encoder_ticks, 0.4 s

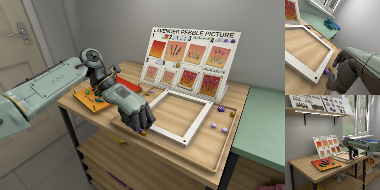R joints 7 -5 102 -45 -97 87, 418 -193 34, -2 -12 -99, -17 -98 13, 14, tips 22 33 129, 23 79 131, 8 53 89, -13 48 79. Torso joints 716. Base. Camera 50 -395 416, 77 37 -52, 40 -91 -6
2126,1993,3206,1540,945,3040,14,22,33,129,23,79,131,8,53,89,-13,48,79,716,0,0,2048

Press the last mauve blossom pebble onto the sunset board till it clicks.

2125,1993,3202,1540,947,3044,14,22,33,129,23,79,131,8,53,89,-13,48,79,716,0,0,2048
